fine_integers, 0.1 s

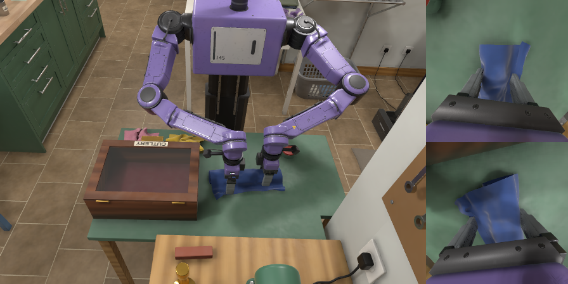R 496 -18 16, 0 0 -100, -100 0 0, 90. L 479 117 25, 1 -1 -100, 100 -1 1, 59. Base. Camera 1150 -117 931, -68 3 -73, 0 100 4
49637,-1761,1616,-22156,22244,14,9044,47898,11703,2531,22215,22077,20,5941,0,0,0

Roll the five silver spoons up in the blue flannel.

49648,-1763,1606,-22155,22243,14,9040,47918,11698,2211,22278,22131,-9,5791,0,0,6
